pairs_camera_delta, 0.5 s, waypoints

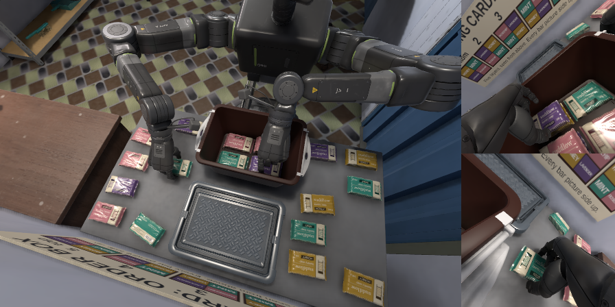R -185 44 696, 7 31 95, -18 94 -30, 34, tips 15 13 124, 15 80 126, 6 43 71, -10 40 63, -21 39 57. L 102 18 618, 6 43 90, 28 -87 40, 40, tips 15 -10 124, 15 -85 125, 7 -45 63, -10 -43 56, -22 -42 51. Base. Camera 666, -4 -42 -90

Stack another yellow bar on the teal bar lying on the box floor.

R: position x=-16 y=-40 z=-76 grip=-15 thumb thumb_x=+2 thumb_y=+28 thumb_z=-5 index index_x=+2 index_y=-27 index_z=-6 middle middle_x=+0 middle_y=+0 middle_z=-6 ring ring_x=+0 ring_y=+0 ring_z=-5 little little_x=+0 little_y=+1 little_z=-4 | L: position x=+29 y=+2 z=-98 rotation rx=+0.0 ry=+0.3 rz=+0.4 grip=-2 thumb thumb_x=+0 thumb_y=+0 thumb_z=+0 index index_x=+0 index_y=+2 index_z=+0 middle middle_x=+0 middle_y=+1 middle_z=+10 ring ring_x=+0 ring_y=+3 ring_z=+9 little little_x=+1 little_y=+2 little_z=+8 | base forward=+0 left=+0 turn_left=+0.0
